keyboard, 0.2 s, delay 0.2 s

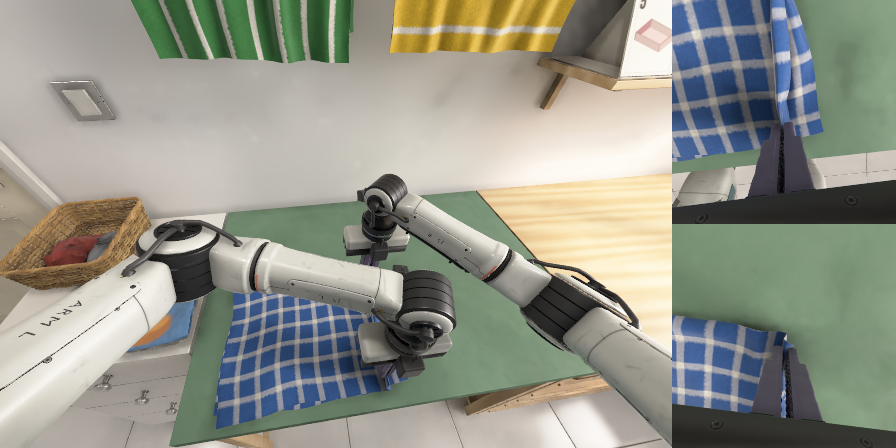R 76 530 346, -4 100 0, 99 4 14, 5. L 93 527 137, -5 100 -1, 99 5 13, 3. Base. Head 0 45. Camera 1344, 0 71 71, 100 0 0

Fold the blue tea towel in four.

R> d1 f1 x3 L> d4 f1 w1 z17
